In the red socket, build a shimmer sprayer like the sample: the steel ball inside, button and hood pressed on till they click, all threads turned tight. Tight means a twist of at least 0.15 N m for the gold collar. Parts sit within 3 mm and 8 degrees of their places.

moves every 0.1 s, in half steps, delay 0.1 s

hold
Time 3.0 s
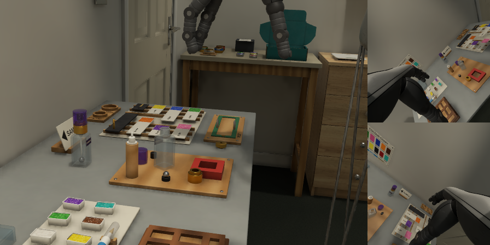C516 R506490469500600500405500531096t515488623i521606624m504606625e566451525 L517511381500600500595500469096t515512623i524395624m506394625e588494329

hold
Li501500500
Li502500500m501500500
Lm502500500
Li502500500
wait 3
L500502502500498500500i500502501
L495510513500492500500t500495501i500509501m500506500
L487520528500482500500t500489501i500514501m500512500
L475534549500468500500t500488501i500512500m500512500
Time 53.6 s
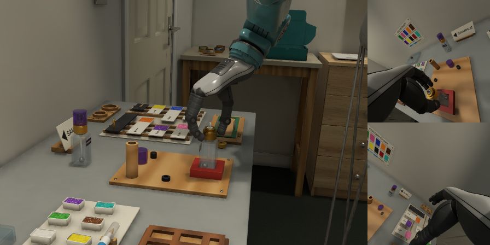C516 R506490469500600500405500531096t515488623i521606624m504606625e566451525 L513556429500600501579499562036t515479624i523428625m507427626e531477377

L500500500498394500500
L500500500498408501500e518502558
L500502500500426502500
L498498501500458502500
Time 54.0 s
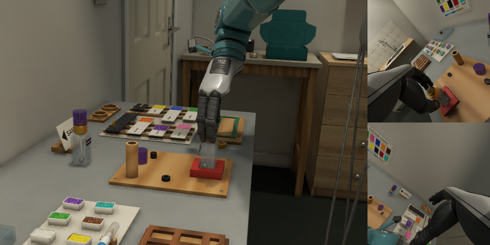C516 R506490469500600500405500531096t515488623i521606624m504606625e566451525 L513556429500600500515500599036t515479624i523428625m507427626e537481392

L500500500500484500500
hold
hold
hold
hold
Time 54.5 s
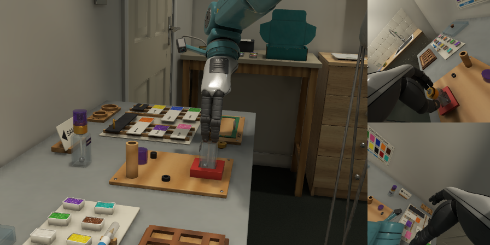C516 R506490469500600500405500531096t515488623i521606624m504606625e566451525 L513556429500600500507500600036t515479624i523428625m507427626e537481393

L498498500
L496498499
hold
hold
hold
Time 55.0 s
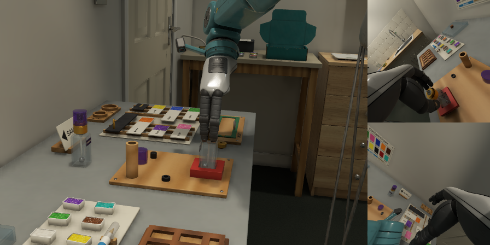C516 R506490469500600500405500531096t515488623i521606624m504606625e566451525 L512556429500600500508500600036t515479624i523428625m507427626e537481393

Lt500495500i500505500m500506500
L500500498
L500500498500502500500t500495500m500506500
Lt500495500i500505500m500506500
Lt500496500i500505500m500506500
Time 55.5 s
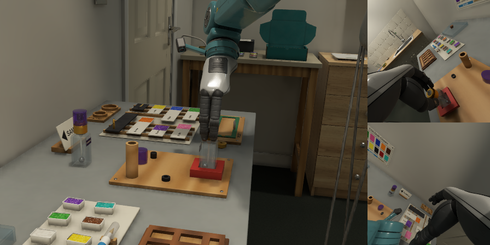C516 R506490469500600500405500531096t515488623i521606624m504606625e566451525 L512556429500600500508500600026t515474624i523432625m507433626e537481393

Lt500495500m500506500
Lt500501500i500505500m500501499
L500500500500504500500t500498499i500501500m499503499
L500502500500526500500t501490497i500503499m499506497
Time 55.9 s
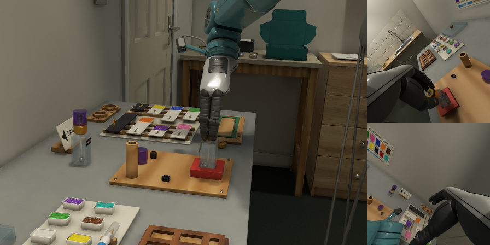C516 R506490469500600500405500531096t515488623i521606624m504606625e566451525 L512556429500600500509500600022t515474625i524437626m507436626e537481392

L500502500500554500500t501481495i499506498m499509497
L500502500500582500500t501483496e478490455
L500502500500598500500t500484496i499507498
L500502500500606500500t500482495i499508497m500510496
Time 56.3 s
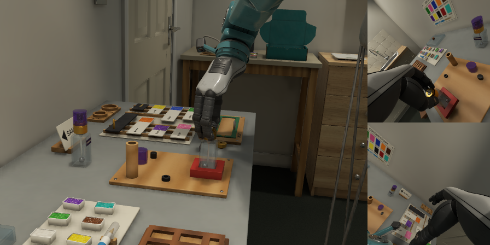C516 R506490469500600500405500531096t515488623i521606624m504606625e566451525 L512556429500600500558500582018t516471624i524437625m506437626e533480384

L500502500500608500500t500480494i499509497m500511496e467468436
L500502500500606498500t500479493i498510497m500511495
L500502500500606498500i498509497e469454436
L500500500500606500500
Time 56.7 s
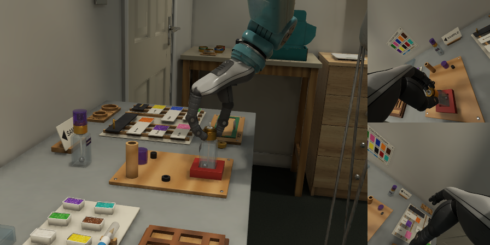C516 R506490469500600500405500531096t515488623i521606624m504606625e566451525 L512556429500600500598500518018t516471624i523438625m506438625e527472371

L500500500500608500500e475446442
L500502500500608498500
L500502500500606498500
L500502498500606498500e492462450
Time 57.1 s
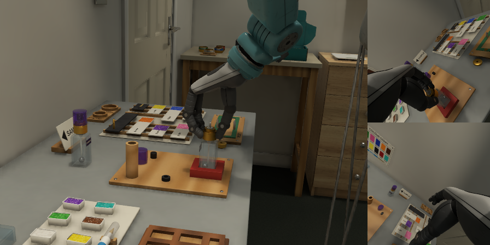C516 R506490469500600500405500531096t515488623i521606624m504606625e566451525 L513556429500600499583500444018t516471624i523438625m506438625e523462360

L498502500500608498500
L498502500502608499500
L498500501502606499500
L500500502500606500500
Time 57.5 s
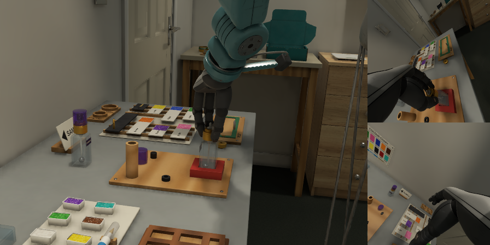C516 R506490469500600500405500531096t515488623i521606624m504606625e566451525 L513557429500600500521500402018t516471624i523437625m506437625e520453359

L500500500500606500500
L500500502500608498500e498508557
L500500502500606498500e508536550
L500502498498596500500e513546545
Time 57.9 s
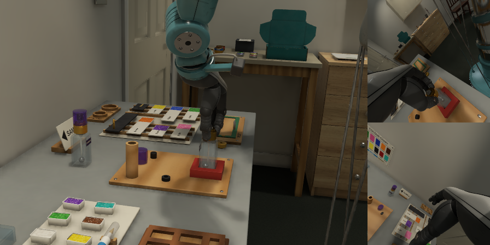C516 R506490469500600500405500531096t515488623i521606624m504606625e566451525 L512557429500600501447501415018t516471624i523437625m506437625e519454371

L500500498498582500500e514544549
L502500500498568500500
L502500500498558500500
L502500500498546500500e514522543
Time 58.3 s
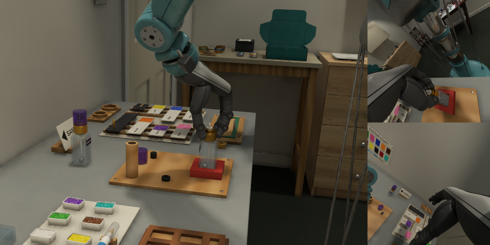C516 R506490469500600500405500531096t515488623i521606624m504606625e566451525 L512557429500600500414500448018t518471624i523437625m506438625e521460378

L500500498500538500500t496480493m500509496
L500500498500528500500
L500500498500520500500t493480493i499511497m500509497e508512517
L500500500500512500500
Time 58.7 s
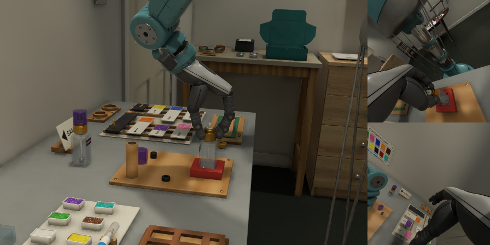C516 R506490469500600500405500531096t515488623i521606624m504606625e566451525 L512557429500600500404500472018t520470624i523437625m506438625e524464386

L500500500500506500500
Lt492480493
hold
hold
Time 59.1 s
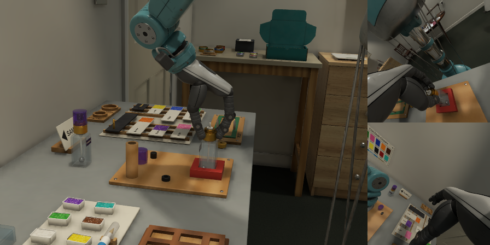C516 R506490469500600500405500531096t515488623i521606624m504606625e566451525 L512557429500600500403500474017t520470624i523437625m506438626e524464387

L500500500500508500500t491480493
L500500500500514500500
L500500500500516500500
L500502500500514500500t490480493
hold
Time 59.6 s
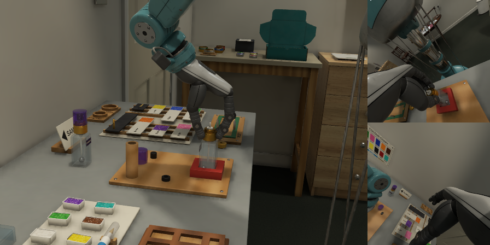C516 R506490469500600500405500531096t515488623i521606624m504606625e566451525 L512557429500600501402500482018t519470624i524437625m506438626e525465389

L500500498498504501500
hold
L500502498500502500500
hold
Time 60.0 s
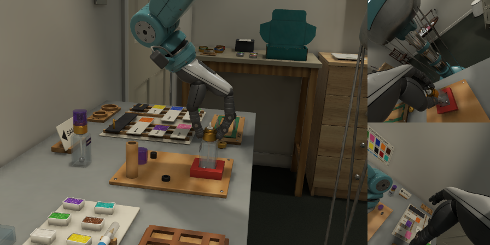C516 R506490469500600500405500531096t515488623i521606624m504606625e566451525 L512557429500600500401500484018t514470624i524437626m506438626e525465390

hold
hold
hold
hold
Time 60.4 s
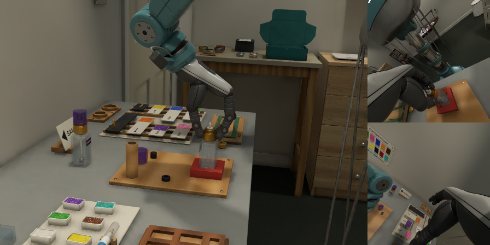C516 R506490469500600500405500531096t515488623i521606624m504606625e566451525 L512557429500600500401500484018t514470624i524437626m506438626e525465390

hold
hold
Lt496481493
hold
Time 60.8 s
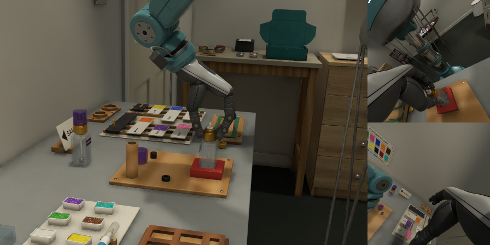C516 R506490469500600500405500531096t515488623i521606624m504606625e566451525 L512557429500600500401500484018t514470624i524437626m506438626e525465390

hold
hold
Lt497484495i499509497m500507497
Lt499494499i500503499m500503499
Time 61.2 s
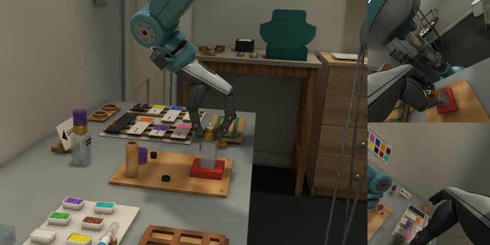C516 R506490469500600500405500531096t515488623i521606624m504606625e566451525 L512557429500600500401500484018t514471624i524437625m506438626e525465390

Lt500501500i500499500m500499500
hold
Lt499501500i500498500m500498500
L500500500t499502500i500497500m500498500
Lt499505500i500495500m500494500
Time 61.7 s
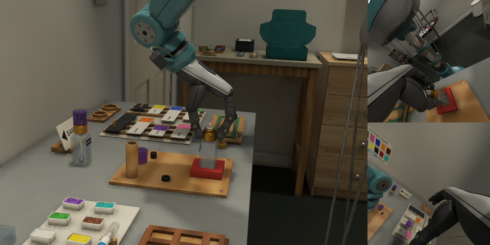C516 R506490469500600500405500531096t515488623i521606624m504606625e566451525 L512557429500600500401500485023t514474625i524435625m506436626e525465390

Lt500505500m500492500
Lt501502500i500497500m500494500
Lm500498500
hold
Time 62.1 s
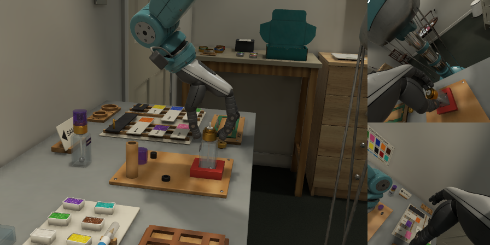C516 R506490469500600500405500531096t515488623i521606624m504606625e566451525 L512557429500600500401500485032t515477624i524430626m506429626e525465390

hold
L500482500t500504500i500495500m500496500
L500462502500498500500t500505500
L493454504500488500500
L485460509500474500500
L473482516500452500500
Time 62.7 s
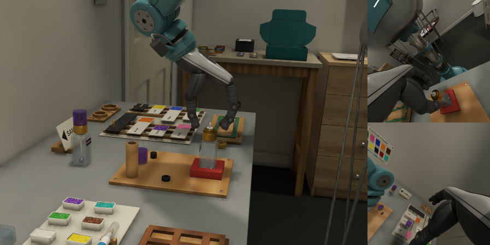C516 R506490469500600500405500531096t515488623i521606624m504606625e566451525 L512550430500600500402500479040t515481624i524425626m506426626e521458385

L464506522500434500500
L457526524500424500500
L456532526500422500500
L456534526500422500500
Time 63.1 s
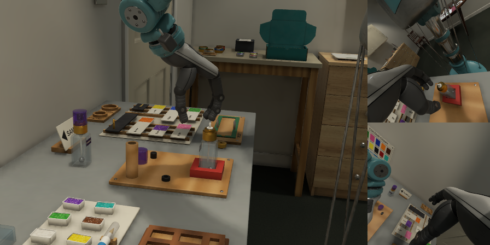C516 R506490469500600500405500531096t515488623i521606624m504606625e566451525 L505550433500600500418500443041t515482624i524425626m506425626e522460382

L456534526502422500500
L456534526502420500500
L456534528500420502500
L456536528500422502500
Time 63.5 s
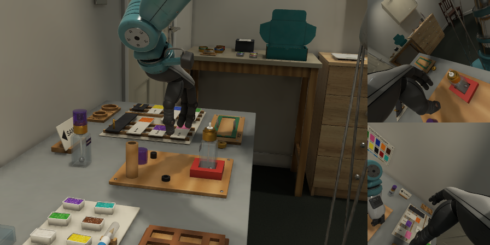C516 R506490469500600500405500531096t515488623i521606624m504606625e566451525 L495558439501600500468500405041t515482624i524425626m506425626e524466380

L458536527501424502500
L465536522501434502500
L471534517500448502500
L482526512500468500500
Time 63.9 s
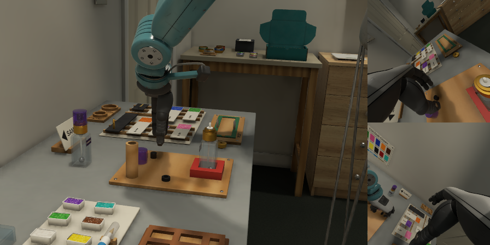C516 R506490469500600500405500531096t515488623i521606624m504606625e566451525 L488564444500600500513500401041t515482624i524425626m506425626e526469382

L492514506500486500500
L500506502
L500504500500500502500
hold
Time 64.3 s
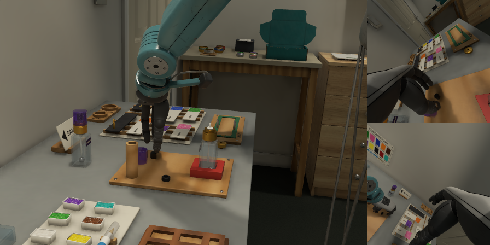C516 R506490469500600500405500531096t515488623i521606624m504606625e566451525 L485568445501600500528500404041t515482624i524425626m506425626e529473386

hold
hold
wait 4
L500514502t500494500i500505500m500505500
L500528502t501493499i500503499m500504499
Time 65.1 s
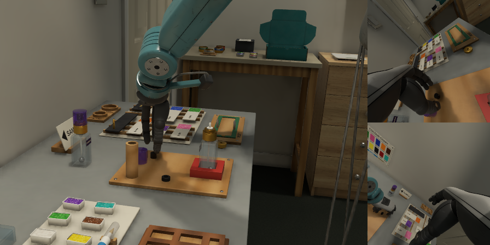C516 R506490469500600500405500531096t515488623i521606624m504606625e566451525 L485569445500600500528500404040t515481624i524426626m506426626e530474388

L500528502t500497500i500502500
L500518498t500496499i500502499m500502499
L502510499t501490498i499506499m500505498
Lt500501500i499500500m501500500
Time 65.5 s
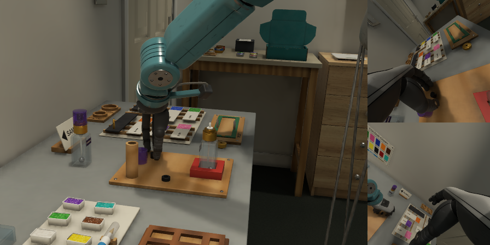C516 R506490469500600500405500531096t515488623i521606624m504606625e566451525 L485573445500600500528500404031t515476624i524429625m506430625e537480396

L500502500t500494499i500503500m500503499
Lt499505501i501499501m500498501
Lm500499501
hold
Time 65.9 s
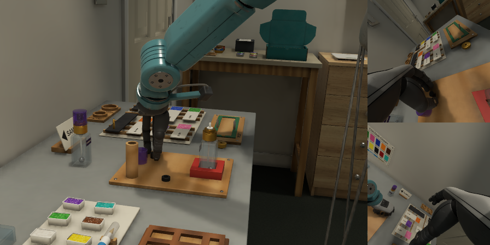C516 R506490469500600500405500531096t515488623i521606624m504606625e566451525 L485574445500600500528500404027t515474624i524431625m506431625e538480396

hold
hold
Lt500498500i500503500m500503500
Lt500496500i500505500m500505500e502500500
Li500505500m500505500
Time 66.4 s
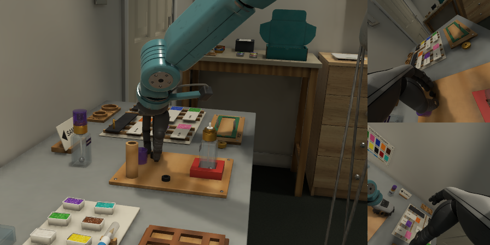C516 R506490469500600500405500531096t515488623i521606624m504606625e566451525 L485574445500600500528500404026t515474624i524433625m506433625e538480396

L502500499t500496500i500506500m500505500
Lt500497500i500506500m500505500e502500500
Lt500497500i500506500m500505500
Lt500497500i500506500m500505500
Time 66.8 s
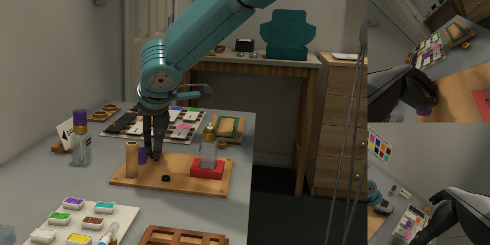C516 R506490469500600500405500531096t515488623i521606624m504606625e566451525 L486573445500600500528500404015t515470624i524440626m506439625e538480396

Lt500497500i500506500m500505500
Lt500496500i499506500m500505500
Li499506500m500505500
Lm500503500
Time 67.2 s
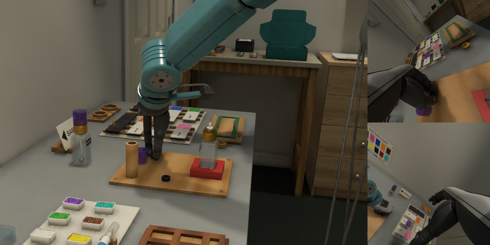C516 R506490469500600500405500531096t515488623i521606624m504606625e566451525 L486574445500600500528500404007t515467624i524446626m506444626e538480396

Lt500497499i499502499m500501499
Lt501492498i499503498m500503498
L498498501
L495490503t501493499i500503499e478488474
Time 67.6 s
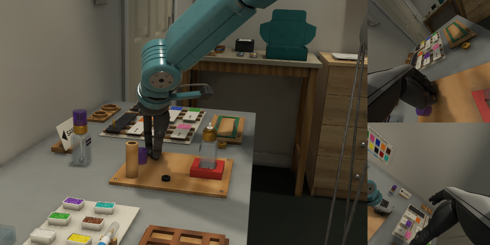C516 R506490469500600500405500531096t515488623i521606624m504606625e566451525 L486574445500600500528500404005t515467624i523448626m507445625e538480396

L497480503t500494499
L503466497500498500500
L510456492502496500500
L517450490502492500500t500493498m499504499
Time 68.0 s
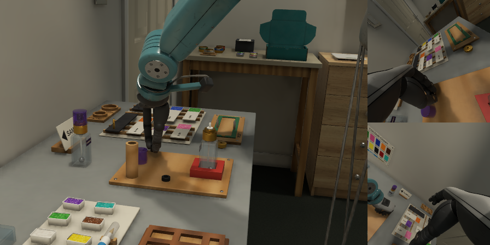C516 R506490469500600500405500531096t515488623i521606624m504606625e566451525 L486567445499600500529500404005t515466625i524448626m507445625e527471383

L532448487500486498500i499504499
L547446479500478498500t501492498m499505498
L553450470500472498500e465396493
L552460466500472498500e480428482
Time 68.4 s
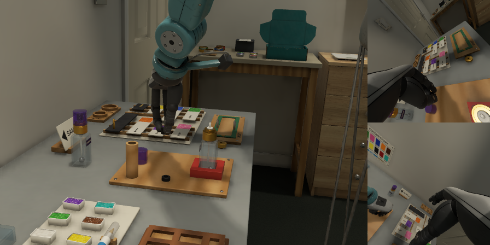C516 R506490469500600500405500531096t515488623i521606624m504606625e566451525 L492557442499600501540501408004t515466624i524449626m506445626e519455380

L550470465499474498500e488456472
L553468468499472498500e492466465
L561462464499468498500e495474455
L560462466500468500500e499484448
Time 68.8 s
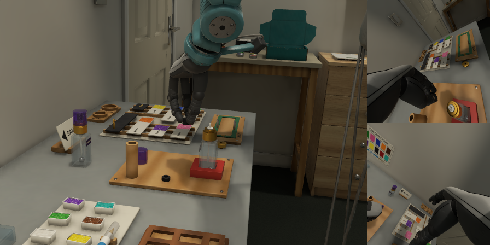C516 R506490469500600500405500531096t515488623i521606624m504606625e566451525 L503550435500600500558500419004t516466624i524449626m506445626e516444374

L553472470500472500500e504506452
L536486480498480500500e505514464
L519498490t499492498e505518481
L507504498500498500500e503514486
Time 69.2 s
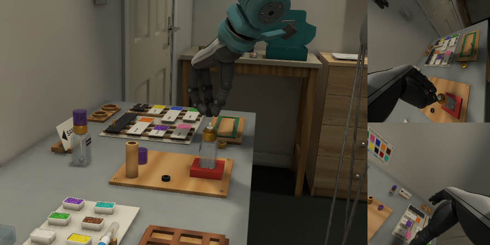C516 R506490469500600500405500531096t515488623i521606624m504606625e566451525 L512545429500600499572500431004t516466624i524449626m506445626e517444364

Le503510488
L500502500
Le503508488
hold
